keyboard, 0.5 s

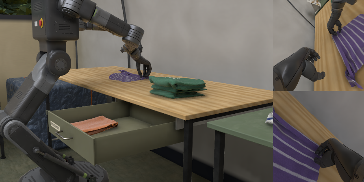R 39 258 2006, 4 100 4, 76 -6 65, 11, tips 15 34 124, 21 60 126, 4 60 125, -13 61 122, -27 63 109. L -18 133 2246, 13 98 11, -80 4 60, 50, tips 15 -14 124, 21 -79 125, 4 -79 125, -13 -79 122, -28 -82 109. Base. Camera 1062, 0 18 98, 100 0 0

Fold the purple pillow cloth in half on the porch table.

R> d2 f2
